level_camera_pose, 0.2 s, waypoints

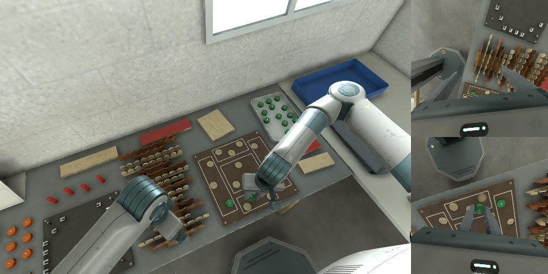R 152 818 246, -9 100 1, -100 -9 3, 29. L -128 662 117, 0 100 0, -76 0 65, 128. Base. Camera 880, -2 85 53, 100 3 0
R538705311491600501400491503029 L468666279500600500424500565128 B500500500

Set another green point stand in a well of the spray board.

R535710305491600501400491503019 L468665279
